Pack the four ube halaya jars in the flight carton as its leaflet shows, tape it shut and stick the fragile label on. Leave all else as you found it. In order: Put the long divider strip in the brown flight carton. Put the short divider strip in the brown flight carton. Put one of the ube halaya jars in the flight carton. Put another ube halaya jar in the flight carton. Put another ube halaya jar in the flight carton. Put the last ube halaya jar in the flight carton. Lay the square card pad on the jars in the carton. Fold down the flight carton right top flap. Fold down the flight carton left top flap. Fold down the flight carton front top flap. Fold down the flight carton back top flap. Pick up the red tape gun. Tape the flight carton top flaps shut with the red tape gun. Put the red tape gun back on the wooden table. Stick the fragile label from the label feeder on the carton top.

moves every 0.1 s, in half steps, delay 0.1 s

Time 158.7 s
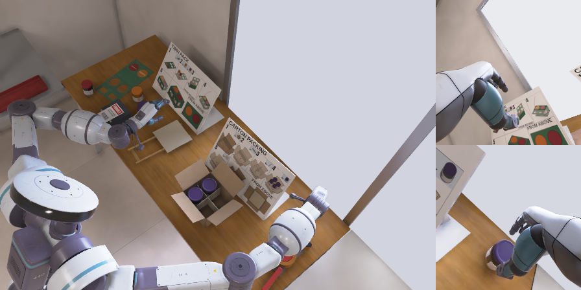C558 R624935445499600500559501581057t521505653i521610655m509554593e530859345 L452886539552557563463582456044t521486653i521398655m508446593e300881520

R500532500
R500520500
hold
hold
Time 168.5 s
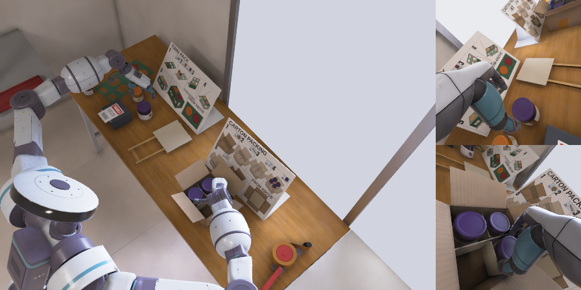C558 R518938455506600500511499599045t521514653i523603654m509556579e531850320 L421921588500600500401500511057t521495653i521389655m508446593e307870526

Ri500499501 L497560503
Ri499499501 L497570503
L499558503
L498550501
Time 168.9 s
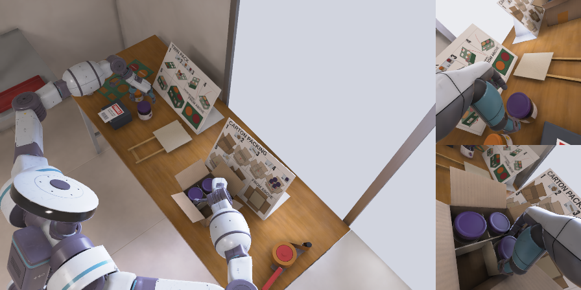C558 R518938455506600500511499599045t521514653i522603655m509556579e531850320 L420934589500600499401500511057t521495653i521389655m508446593e308874525

R499500498 L500542500
Ri500499499 L499524498
hold
L500500500
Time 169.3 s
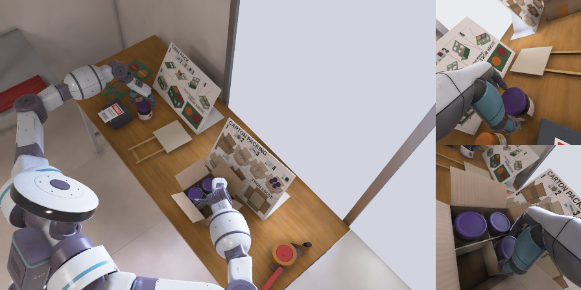C558 R518938455506600500511499599045t521514653i522603655m509556579e531850320 L420939589500600499401500511057t521495653i521389655m508446593e308876525

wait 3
L500498500
Ri500498500
hold
L499498498
hold
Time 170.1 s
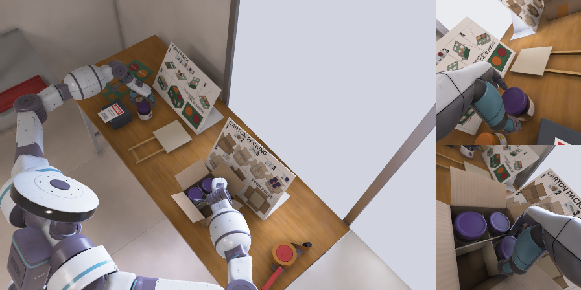C558 R518938455506600500511499599045t522514653i522603655m509556579e531850320 L420939589500600500401500511057t521495653i521389655m508446593e308876525

hold
Lt500495500i500503500
Lt500493500i500504500
Li500504500
Lt500495500i500504500
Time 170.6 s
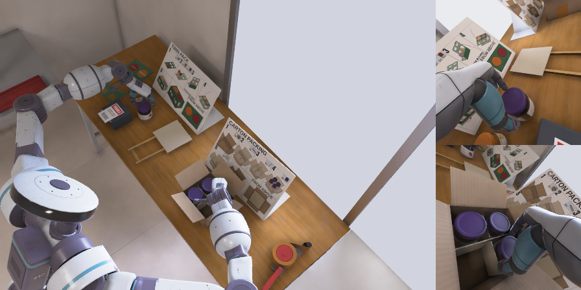C558 R518938455506600500511499599045t522514653i522603655m509556579e531850320 L420939588500600500401500511049t521489653i521393655m508446593e308876525

Lt500496500i500504500
Lt500496500i500504500
Lt500496500i500505500
Lt500496500i500505500
Ri501499500 Lt500496500i500500499
Lt501495500i501506500
L500500500t501482498i502519498m500500497
Ri500499500 Lt503470495i504531496m500501496
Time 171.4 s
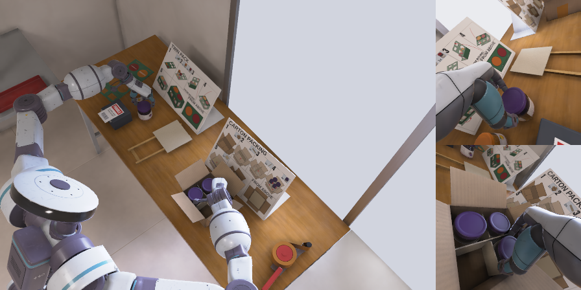C558 R518938455506600500511499599045t522514653i523603655m509556579e531850320 L420939589500600500401500511039t521482653i521400654m508446591e308876525

Lt502467493i504534493
Lt503465493i505535493m500500496
Lt503465492m500500496
Lm500500496
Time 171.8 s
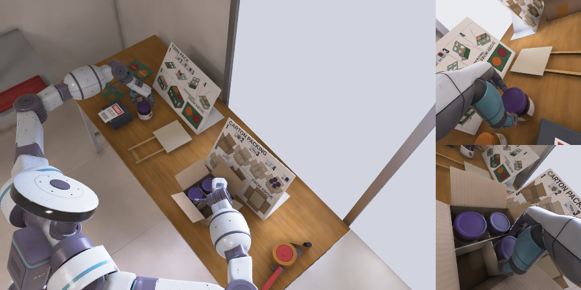C558 R518938455506600500511499599045t522514653i523603655m509556579e531850320 L420939589500600500401500511038t521481653i522401655m508446586e308876525

Lm500500496
R500482500 L502484499
R500450500i499499500 L501458497m500500496e494480502
R502418499 L511438482e490472503
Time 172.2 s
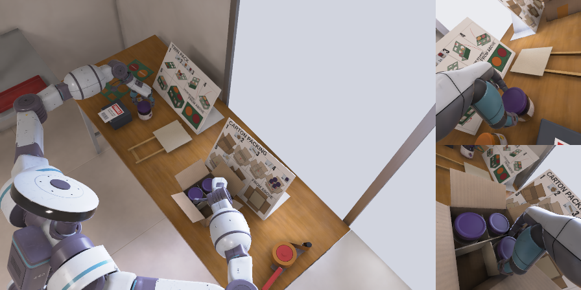C558 R518934455506600500511499599045t522514653i522602655m509556579e531848319 L421936588500600499401500511038t521481653i522400655m508446583e308875525

R505400496t500499500m500499505 L525432454m500499497
R520398496504504499500t499500500m500498509e495454478 L540444428
R541406497511512494500m500498509e494464468 L550450416
R561418493516518491500t500501500m500500508e492474456 L555456411m500499499
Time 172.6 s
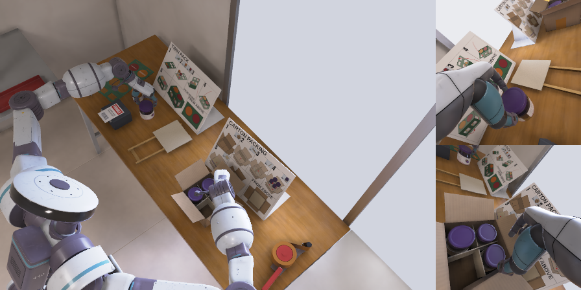C558 R522913455508600504514495599044t521513653i522602655m509553587e530839314 L427925576500600500401500511038t521481653i522400655m508445580e305871525

R572428487517520488500m500501505 L556458408
R577430477519520487500m500501504 L557454410
R574446461519520487500 L554458409
R574452449519522487500 L554456409
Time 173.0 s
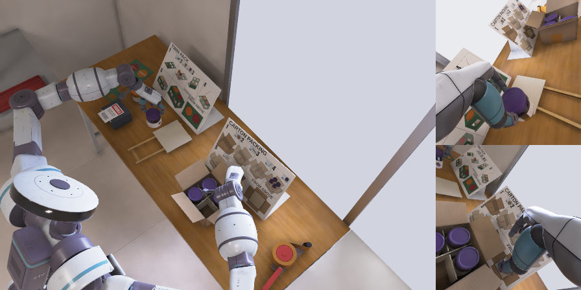C558 R538899450517597515528481594044t521514653i522602655m509554592e528839303 L439917557500600500401500511038t521481653i522400655m508444579e307870526

R574460436519522487500e478512419 L554454409
R573466428521522487500e473518410 L556458408
R572470424521522487500e469520411 L556458408e540504512
R571474422519522487500e467524418 L554458409e544502513
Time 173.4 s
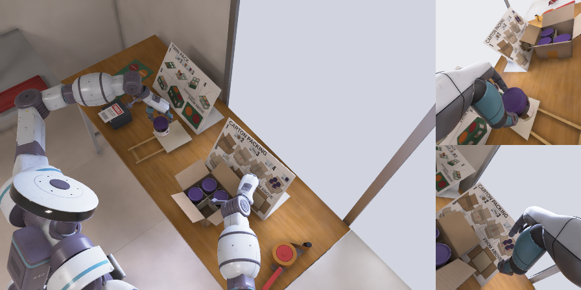C558 R553892436529593524540465585044t521514653i522602655m509554593e522842285 L450909537500600500401500511038t521481653i522400655m508444579e314871528

R572466424519520487500e466518423 L555452411e548500512
R572472424519520487500e466520429 L554460409e554508512
R572470424519522487500e466520435 L554458409e565504512
R572472424519522487500e466516440 L554456409
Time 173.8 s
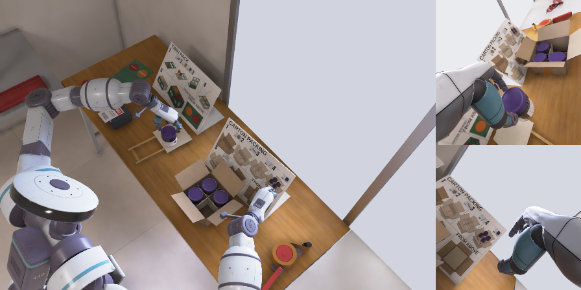C558 R571884418543585532549449570044t521514653i522602655m509554593e515846270 L463899516500600500401500511038t521481653i522400655m508444579e325872530

R571470426520522485500 L554456409
R559472430518522486500 L554458409t505465492
R540474436519522487500 L555456411
R510478448519522487500 L555458411e585496504
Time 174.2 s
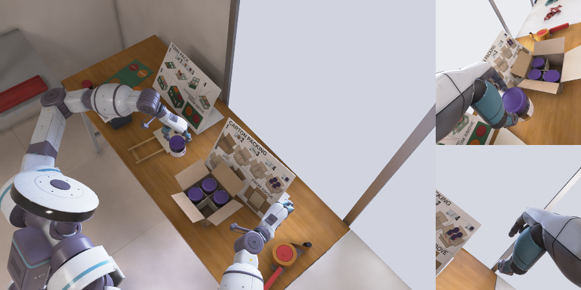C558 R582878406554577535553437557044t521514653i522602655m509554593e508849260 L472891499500600500401500511038t522481653i522400655m508444579e342873532

R481484460519522487500 L554460409e590492500
R447488473519522487500 L552466409e592492497
R417492485521522487500 L551478412e590498494
R399494493520522485500 L550494414e585504489
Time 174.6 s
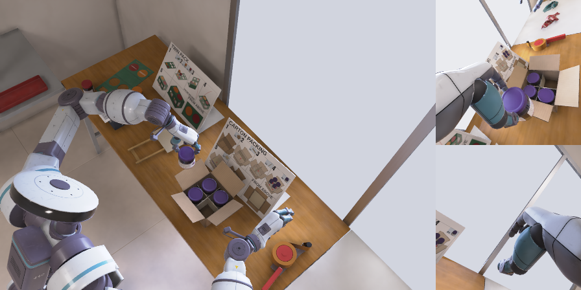C558 R573875399566566536554425538044t521514653i522602655m509554593e504851255 L483885480500600500401500511038t523481653i522400655m508444579e361872531

R389494496518522486500 L550506416e583510483
R410496500514516491500 L549524419e576514481
R452500501507508496500 L546540422
L547550424
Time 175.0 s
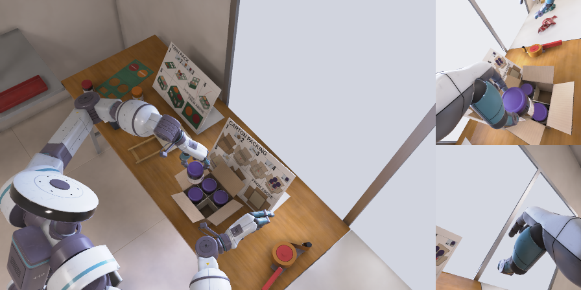C558 R556873399574557535552418524044t521514653i522602655m509554593e506853257 L493890463500600500401500511038t523481653i522400655m508444579e377875527

R500504500498502501500 L545560424
L544568422
L543570425e558540466
L531554441e546528472
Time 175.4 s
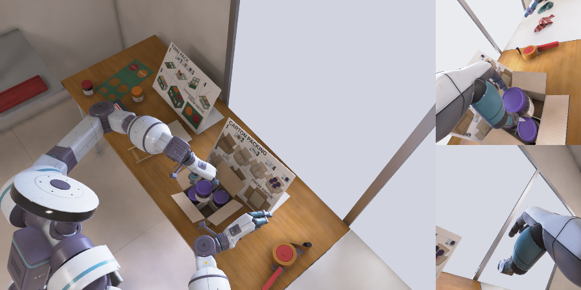C558 R557873399574557534552418524044t521514653i522602655m509554593e507853258 L503904447500600500401500511038t523481653i522400655m508444579e390883520

R498500501 L515526470t502465492
hold
L497494503499498498500
hold
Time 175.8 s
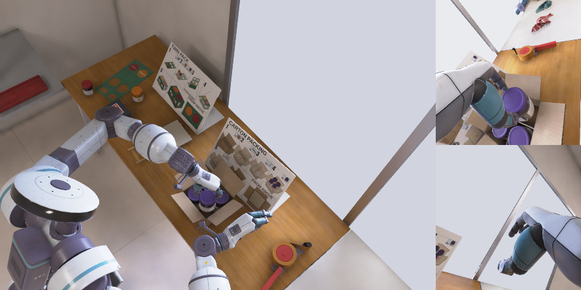C558 R556873399574558534552418524044t521514653i522602655m509554593e507853258 L505908444500600500401500511038t522481653i522400655m508444579e393885518

hold
L501510504492500501500
L502524508485500501500
L498538507487500500500
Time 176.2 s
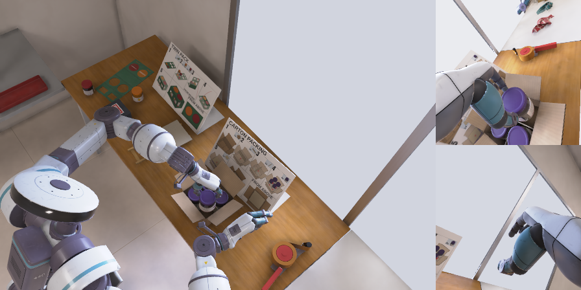C558 R557874399574558534552418524044t521514653i522602655m509554593e507853258 L505911444500600495401500511038t522481653i522400655m508444579e391888518

L498540501
L497546497
L499550498
L499556498e487522494
